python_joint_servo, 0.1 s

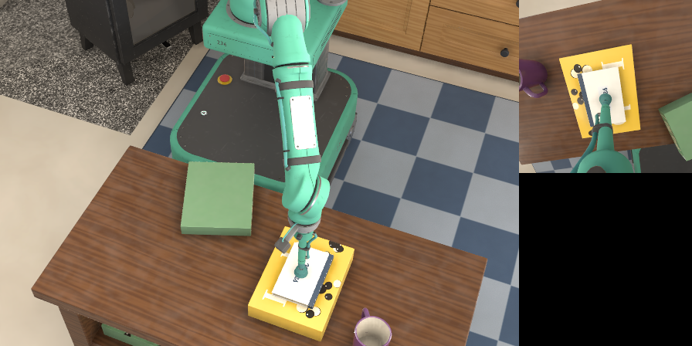R joints -30 57 23 50 -15 58 15, 650 347 55, 0 1 -100, -1 -100 -1, 0. Torso joints 341. Camera 1569 623 1582, -59 -24 -77, -38 93 0
arm.servo_j([-0.529, 0.997, 0.404, 0.879, -0.260, 1.005, 0.269])
arm.gripper.move(0.000)
torso.move(0.341)

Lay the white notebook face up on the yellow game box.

arm.servo_j([-0.530, 0.998, 0.407, 0.879, -0.259, 1.000, 0.272])
arm.gripper.move(0.040)
